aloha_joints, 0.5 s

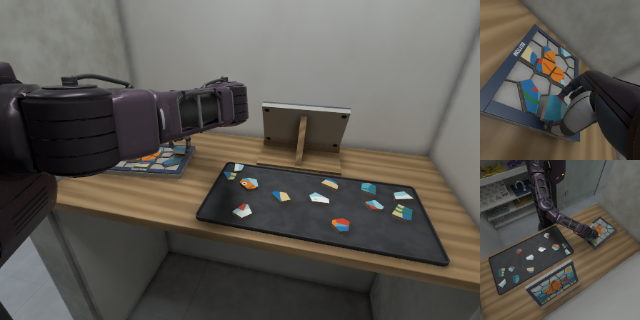R joints 79 38 -95 60 122 -51 -61, 598 -159 879, 2 2 -100, 37 93 2, 27, tips 13 13 105, 13 68 105, 6 37 53, -9 35 47, -18 35 43. Torso joints 667. Base. Camera -230 -350 1307, 87 -1 -50, -1 -100 0
[1.375, 0.658, -1.665, 1.052, 2.127, -0.884, -1.065, 0.33, 0.013, 0.013, 0.105, 0.013, 0.068, 0.105, 0.006, 0.037, 0.053, -0.009, 0.035, 0.047, -0.018, 0.035, 0.043, 0.667, 0.000, 0.000, 0.000]

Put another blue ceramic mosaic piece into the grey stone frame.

[1.338, 0.580, -1.633, 0.944, 2.144, -0.936, -1.178, 0.14, 0.013, 0.025, 0.102, 0.014, 0.056, 0.104, 0.006, 0.037, 0.053, -0.009, 0.036, 0.046, -0.018, 0.034, 0.044, 0.667, 0.000, 0.000, 0.000]
